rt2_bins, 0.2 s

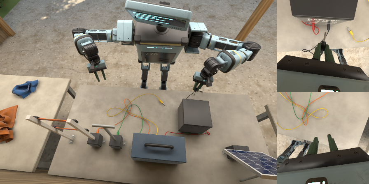R 388 -380 230, 31 15 -94, 43 -90 0, 31. L 384 267 172, 17 -14 -97, -23 -97 10, 14. Base. Camera 919 -63 997, -50 -7 -86, -9 100 -2

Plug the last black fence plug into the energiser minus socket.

0 128 128 128 128 128 128 182 130 91 132 123 131 110 255 128 128 128
